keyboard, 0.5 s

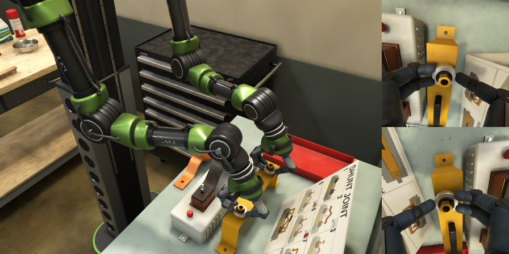R 118 701 502, -3 100 3, -81 -4 59, 29, tips 0 -24 129, 12 22 131, -12 22 130. L 230 702 656, -3 100 2, 81 4 -58, 29, tips 0 23 129, 12 -23 130, -12 -23 130. Base. Camera 1683, -2 62 78, 100 2 0

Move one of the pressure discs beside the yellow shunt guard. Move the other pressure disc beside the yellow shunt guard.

R> f4 x15 L> f5 x15
